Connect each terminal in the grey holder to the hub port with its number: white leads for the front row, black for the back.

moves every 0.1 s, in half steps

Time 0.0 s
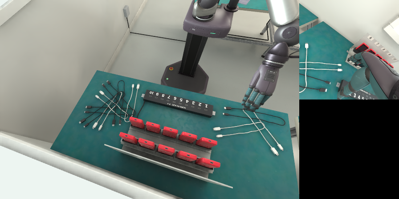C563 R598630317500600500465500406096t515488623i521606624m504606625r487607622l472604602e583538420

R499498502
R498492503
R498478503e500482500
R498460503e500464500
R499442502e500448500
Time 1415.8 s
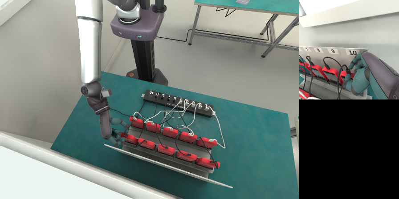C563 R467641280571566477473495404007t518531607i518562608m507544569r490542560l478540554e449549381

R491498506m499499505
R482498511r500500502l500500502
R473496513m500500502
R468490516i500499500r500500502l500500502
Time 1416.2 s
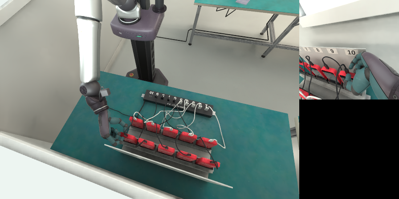C563 R465640281571566477473495404006t518532606i518562608m506543573r490541563l478539557e448549382

R466482520r500500502
R467476525l501500501
R467466535r500500502l501500501
R467458545
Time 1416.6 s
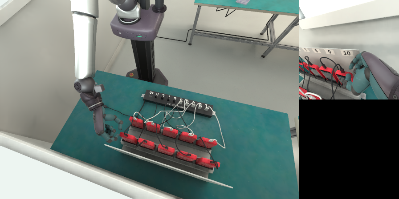C563 R461638284571566476473495404006t518532606i518562608m506543574r490541566l479539559e446546384

R472450554
R481448560
R491446563
R497448562
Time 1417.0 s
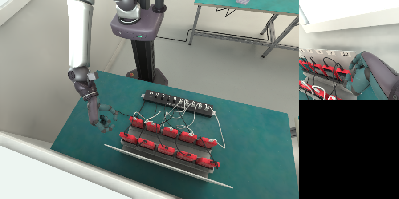C563 R457630292571566476473494404006t518532606i518562608m506543574r490541566l479539559e446538391

R497462548
hold
R498490513500498500500
hold
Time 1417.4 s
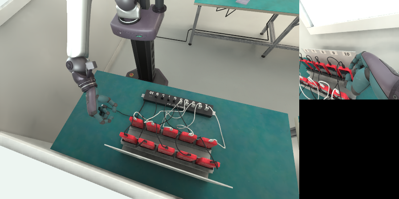C563 R457626297571566476473494404006t518532606i518562608m506543574r490541566l479539559e446534396

hold
hold
R471506516500488503500t499494500i499506500
R444514529501476506500t498485501i498516499
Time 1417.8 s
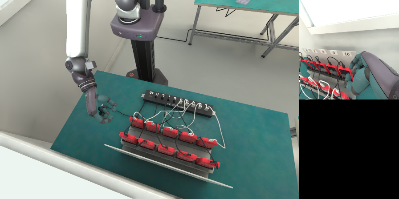C563 R457625298571566477475494403007t517531606i518563608m506544574r490541566l479539559e446534396

R423528540502462507500t497486501
R422538549503454510500t499491501
R425548554503448510500t500497500i500502500
R430556558503446510500
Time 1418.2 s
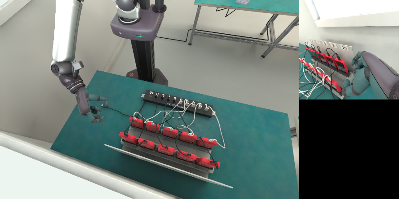C563 R445631304571570493496495400029t515517607i516577607m506544574r490541566l479539559e439539392

R433562560503446510500
R438566561502446511500
R442570562502446511500
R444574563499446512500
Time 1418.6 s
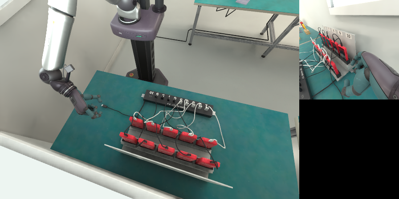C563 R436640314566574513524496403028t516517607i516577607m506544574r490541566l479539559e432548387

R448578561499444512500
R451580560497444510500
R456582560497444510500
R457584558497446510500
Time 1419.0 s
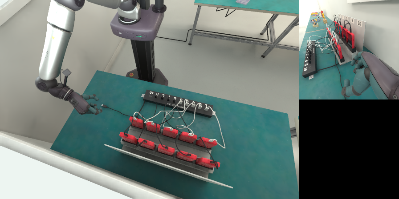C563 R428653323555578531551497414028t516517607i516577607m506544574r490541566l479539559e426560383

R461586556496446509500
R465586551494446511500e477580478
R471588546493446510500
R476588542493446510500
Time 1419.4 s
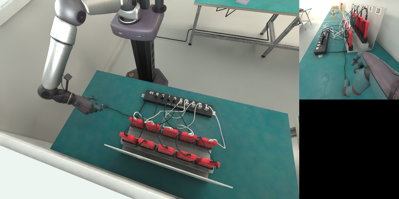C563 R421666331540581542573499432028t516517607i516577607m506544574r490541566l479539559e422571379

R483586533494454508500
R488582526495464506500
R494560515498476503500
hold
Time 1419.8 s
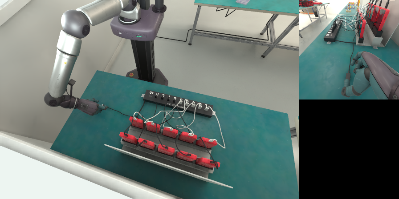C563 R419679336528584547586500449028t516517607i516577607m506544574r490541566l479539559e422582376

hold
hold
hold
hold
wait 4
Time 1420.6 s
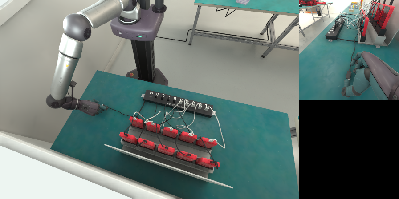C563 R418681336527584548587500451028t516517607i516577607m506544574r490541566l479539559e422584376

R502522501505502496500
R501542498510502493500
R503554500
R502548501
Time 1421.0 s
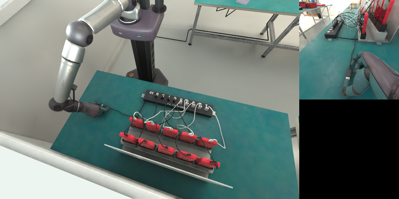C563 R419686336529581551587500451028t516517607i516577607m506544574r490541566l479539559e421591375

R502530501
hold
R500506503
hold
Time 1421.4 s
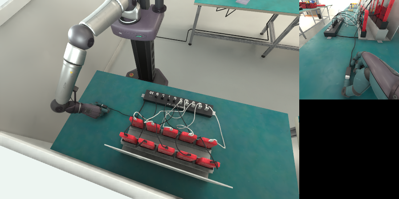C563 R419688336530581551587499451028t516517607i516577607m506544574r490541566l479539559e420595375

Rr500499500
Rt501506499i500495500
hold
Ri501495500
Ri500495500
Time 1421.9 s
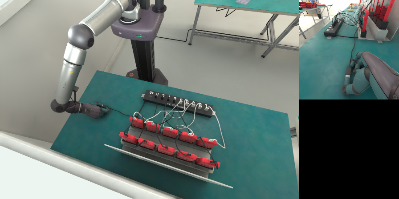C563 R419689336530581550587499451021t517522606i517572607m506544574r490540567l480539559e420595375

Ri500495500
Rt499498500i500499500
Rt500502499i501497498m500500498r500500498l499500499
Rt500508498i501492497m500500497r500500497l500500497
